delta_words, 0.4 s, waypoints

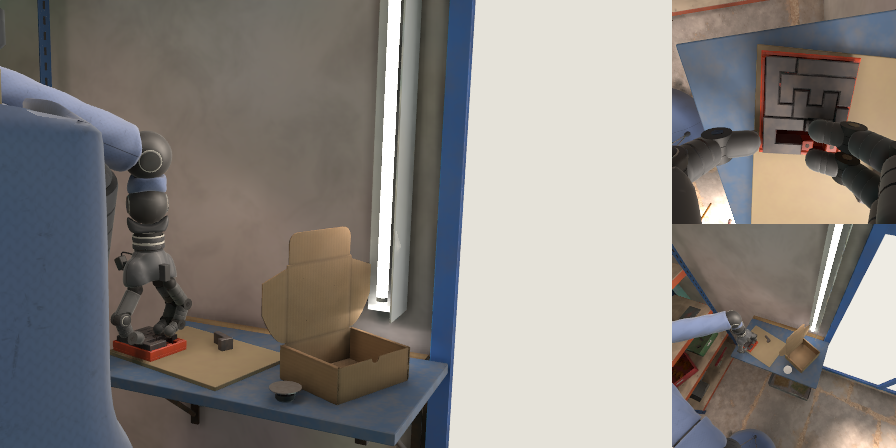R -343 473 1390, 2 100 0, 56 -1 83, 43, tips 0 -34 159, 15 32 161, -15 32 160. Base. Camera 516, 1 17 99, 100 -3 0

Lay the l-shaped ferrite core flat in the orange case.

R right 41 up 24 away 20 cw 5 open 1t500500500i500500500m500500500 B500500500
